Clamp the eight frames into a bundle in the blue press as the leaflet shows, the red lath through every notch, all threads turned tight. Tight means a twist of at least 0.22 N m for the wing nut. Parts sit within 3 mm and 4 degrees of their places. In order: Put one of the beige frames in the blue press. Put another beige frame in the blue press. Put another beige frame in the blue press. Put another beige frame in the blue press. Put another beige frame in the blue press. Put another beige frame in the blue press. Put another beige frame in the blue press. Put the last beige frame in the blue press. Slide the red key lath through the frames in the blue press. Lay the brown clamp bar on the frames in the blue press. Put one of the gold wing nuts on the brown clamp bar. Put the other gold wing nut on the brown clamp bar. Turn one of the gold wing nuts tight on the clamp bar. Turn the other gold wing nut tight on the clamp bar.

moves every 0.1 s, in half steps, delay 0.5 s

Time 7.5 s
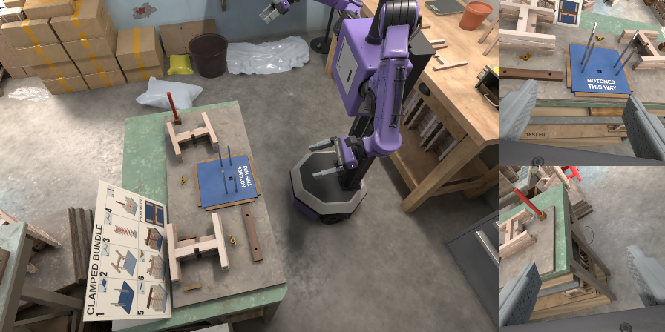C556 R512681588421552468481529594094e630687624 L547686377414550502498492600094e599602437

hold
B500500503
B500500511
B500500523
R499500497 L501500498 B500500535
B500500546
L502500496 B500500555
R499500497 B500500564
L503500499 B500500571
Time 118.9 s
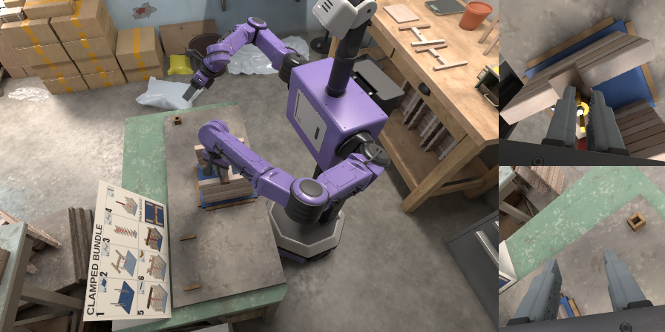C556 R433689464435575489515527595048e502669544 L470710382501600500416501554016e531650325

L502500509502642501500
L504500507502642501500
L506500508500642500500
L507500506500642500500
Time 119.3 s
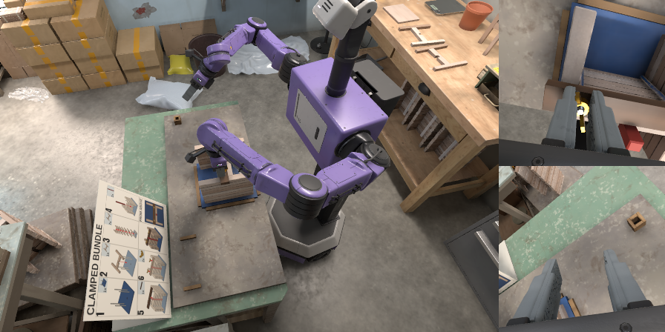C556 R433689463435575489515527595048e502669544 L469710384501600500487500599016e530648327

L510500503500642500500
L510500501500640500500
L511500499500640500500
L509500496500640500500
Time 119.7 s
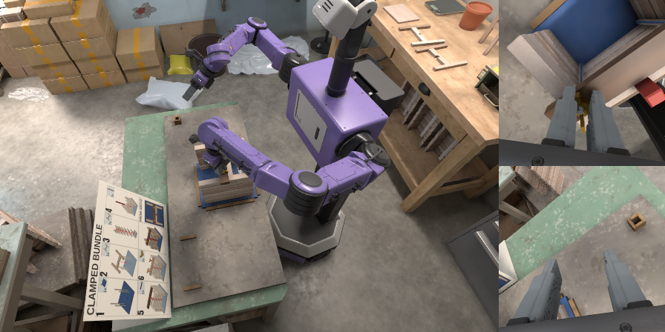C556 R433689463435575489515527595048e502669544 L470710385500600500567500574016e530647328

L507500496500634500500
L508500494500630500500
L506500493500626500500
L508500492500612500495
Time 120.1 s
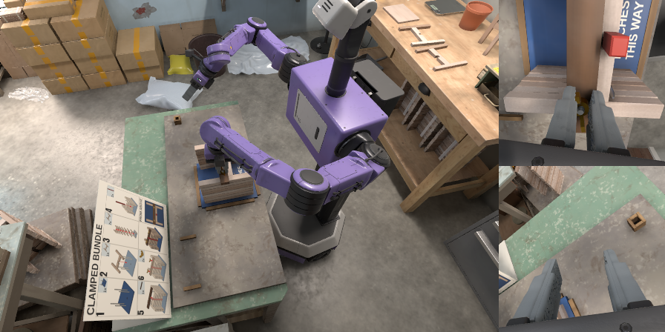C556 R433689464435575489515527595048e502669544 L471710386500600500600500496016e531645328

L508500492500572500495
L503500488500532500495
hold
hold
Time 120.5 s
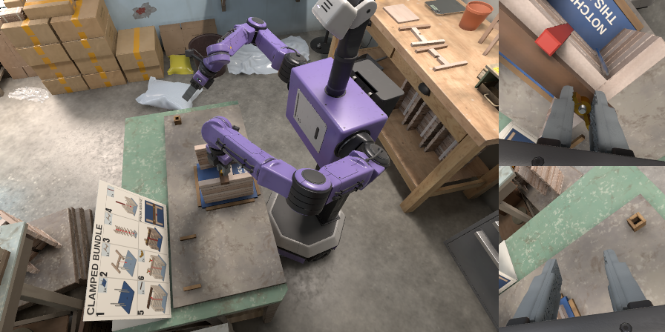C556 R433690464435575489515527595048e502669544 L472710386500600500566500425023e532644327

hold
hold
hold
hold
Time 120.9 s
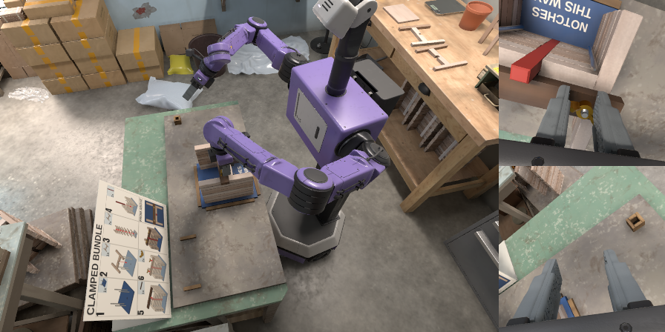C556 R433689464435575489515528595048e502669544 L473710386500600500531500405027e532643327

hold
L497500489499500502520
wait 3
L501498502498500499500
R501500504 L501494502
